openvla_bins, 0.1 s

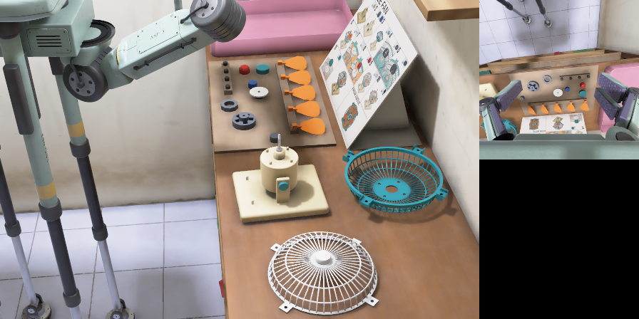R -150 -405 1902, 3 81 59, 4 -59 80, 120. Base. Camera 1084, -3 -81 -59

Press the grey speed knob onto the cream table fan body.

128 128 128 128 128 128 255 139 117 129
